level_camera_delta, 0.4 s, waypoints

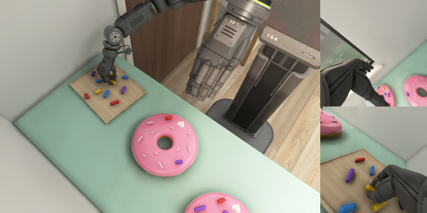R -204 863 613, 15 98 -12, -61 0 -79, 5, tips 12 26 104, 13 50 106, 5 37 63, -8 34 55, -18 32 50. L 90 359 273, 0 100 0, 63 0 77, 81, tips 13 10 103, 18 -89 104, 3 -90 105, -11 -90 102, -24 -88 86. Base. Camera 1683, 1 87 49, 100 -1 0

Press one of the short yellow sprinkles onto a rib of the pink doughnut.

R500500500500500500495t501509497i502490496m500500498r500500498l501501498 L500500500 B500500500
